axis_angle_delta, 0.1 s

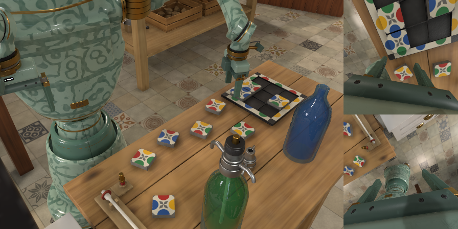R 385 -145 1006, 0 0 -100, 0 -100 0, 110. L 317 497 828, -1 0 -100, 97 -25 -1, 72. Base. Camera 1016 -83 1465, -68 33 -65, 45 89 -1

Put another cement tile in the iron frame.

right position: 0.0 0.0 0.0
left position: 0.3 -3.4 0.0; rotation: -0.02 0.01 -1.00 21.6
base: 0.0 0.0 0.0
